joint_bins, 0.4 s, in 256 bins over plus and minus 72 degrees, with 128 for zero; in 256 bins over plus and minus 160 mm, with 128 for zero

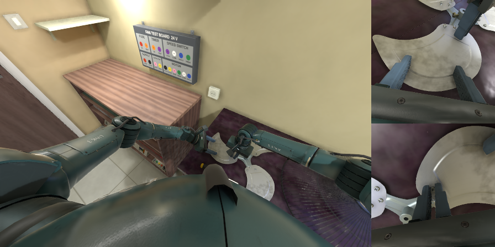R joints 56 32 -87 78 -116 69 -102, 467 -176 769, 0 0 -100, 47 88 0, 8. L joints 58 9 -110 46 -9 29 -111, 503 -67 767, 12 -82 -55, -99 -14 0, 72. Torso joints 468. Base. Head 11 49. Camera 102 16 1394, 65 13 -75, 20 -98 0

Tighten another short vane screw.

119 126 142 127 120 135 209 12 128 128 128 127 128 128 128 168 129 128 128 128 128 128
